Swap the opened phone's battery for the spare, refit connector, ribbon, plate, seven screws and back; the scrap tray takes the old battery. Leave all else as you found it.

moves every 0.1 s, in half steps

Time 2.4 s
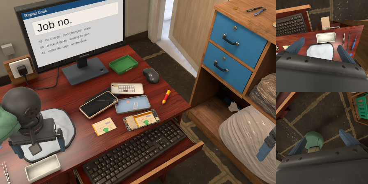C546 R604658342500600500598500522110e713621281 L432675349500600500402500478110e362636245

R498496498 L498498498
R498494498 L498494498
R498486498e494488509 L498486498e504492509
R500474498e494476509 L500474498e504480509
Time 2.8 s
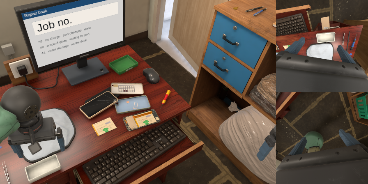C546 R604656342500600500598500522110e713621281 L432673349500600500402500478110e362635245

R500462498e494462509 L500462498e504468509
R499454496e494456509 L498454498e504462509
R498444498e492452510 L498446498e504458509
R498446498e492456510 L498448498e506460510
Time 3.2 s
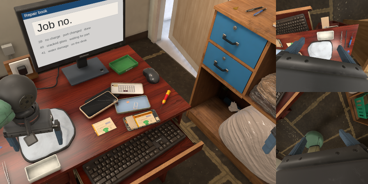C546 R604646342500600500598500522110e713612281 L432663349500600500402500478110e362627245

R498456498e493462511 L500458498e504466509
R498458498e493460511 L500458498e504464509
R500454498e494456509 L498454498e504460509
R500452498e494454509 L498452498e504460509
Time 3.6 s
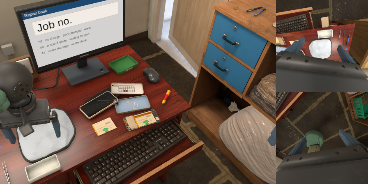C546 R604637342500600500598500522110e713603281 L432654349500600500402500478110e362618245

R499454496e494456509 L499454496e504462509
R498454498e493456511 L500454498e504460509
R498452498e493454511 L498454498e504458509
R498454498e494454509 L498454498e504458509
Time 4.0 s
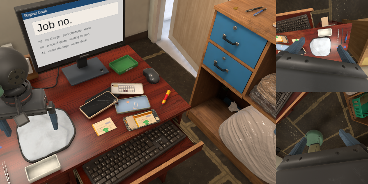C546 R604628342500600500598500522110e713594281 L432645349500600500402500478110e362609245

R498456498e494456509 L498454498e504462509
R498458498e493460511 L500458498e506466510
R500454498e493458511 L500456498e506464512
R500454498e494456509 L498456498e504460509
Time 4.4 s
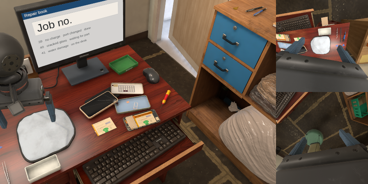C546 R604619343500600500598500522110e713585281 L432636349500600500402500478110e362600245

R499454496e494456509 L498454498e504460509
R499458496e493458511 L499458496e504464509
R498462498e493458511 L498464498e504464509
R498472498e493464511 L498472498e504470509
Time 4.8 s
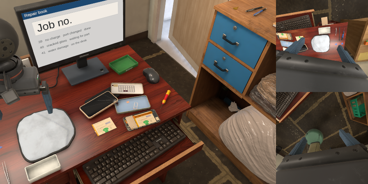C546 R604611342500600500598500522110e713576280 L432628349500600500402500478110e362591245

R498484498e494480509 L500486498e504486511
hold
hold
L498494498
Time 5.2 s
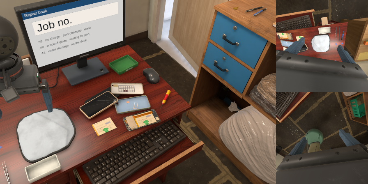C546 R604610343500600500598500522110e713574280 L432627349500600500402500478110e362589245

R499496496
hold
L502496484
L506498464
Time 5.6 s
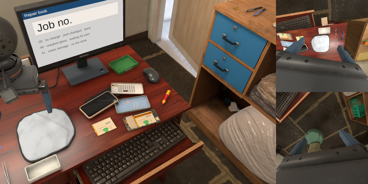C546 R604610342500600500598500522110e713574280 L432627347500600500402500478110e362588244

L512498437
L517496416
L520496400e478502452
L520496400e480500452
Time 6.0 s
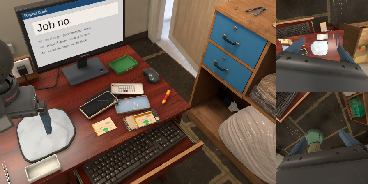C546 R604610342500600500598500522110e713574280 L436627330500600500402500478110e357589234

L519498406e480502452
L516498420
L514498438
L510498455
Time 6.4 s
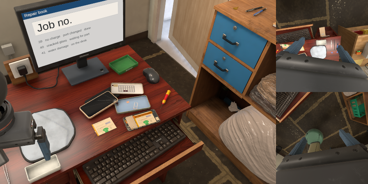C546 R604610342500600500598500521110e713573280 L440627315500600500402500479110e354589225

L506498473
hold
L499498494
hold
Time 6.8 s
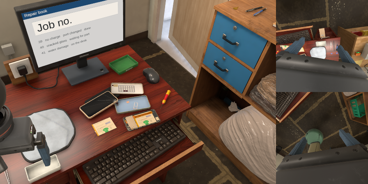C546 R604610342500600500598500522110e713573281 L440627312500600500402500478110e353589223

hold
L500496498
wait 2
L501494496
hold
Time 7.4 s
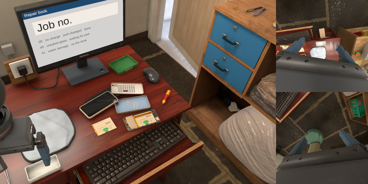C546 R604610342500600500598500522110e713573280 L440627312500600500402500478110e353589223

hold
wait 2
B503498502
B507496505
B511494508
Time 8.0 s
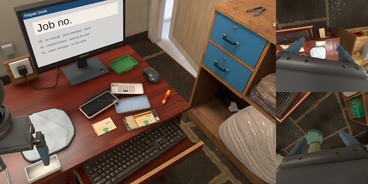C546 R603610344500600500598500522110e713573283 L440626313500600500403500478110e353589223

B516491511
B521488514
B524486517
B528484520
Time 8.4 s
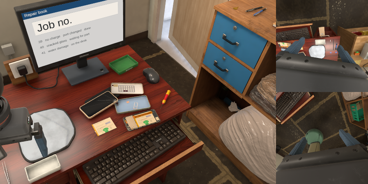C546 R599610355500600500597500526110e711573299 L437627318500600500403500474110e354589225

B532483522
B534482524
B536480525
B538479526
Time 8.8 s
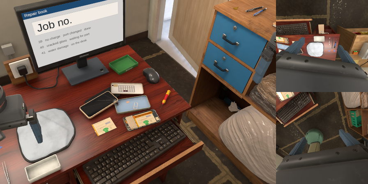C546 R591610374500600500595500533110e706573326 L432627326500600500406500467110e356589227

B540478528
B541478529
L499498497 B541478528
B539479527
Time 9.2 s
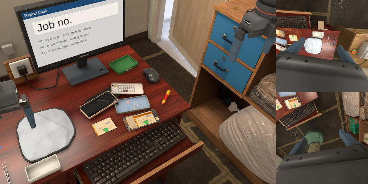C546 R582610394500600500592500539110e699573357 L426627333500600500408500460110e357589229

B538479527
B538479527
B536480525
B532482522
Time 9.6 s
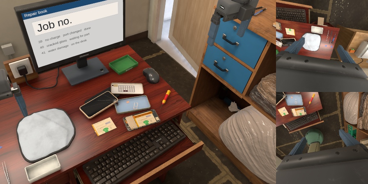C546 R568610416500600500588500547110e689573386 L418627342500600500412500453110e359589232

B528485520
B525487518
B522488515
B517490512
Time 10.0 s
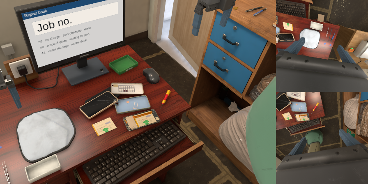C546 R559610428500600500585500552110e682573405 L413627347500600500415500448110e360589234

B512493509
B508495505
hold
hold
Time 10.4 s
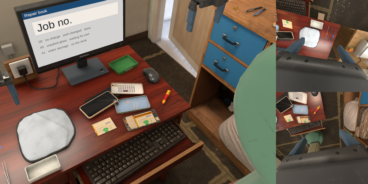C546 R556610433500600500585500553110e679573412 L412627349500600500415500447110e360589235

hold
hold
hold
hold
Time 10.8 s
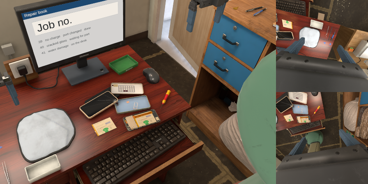C546 R555610433500600500585500553110e679573412 L411627349500600500416500447110e360589235

hold
hold
hold
E502500
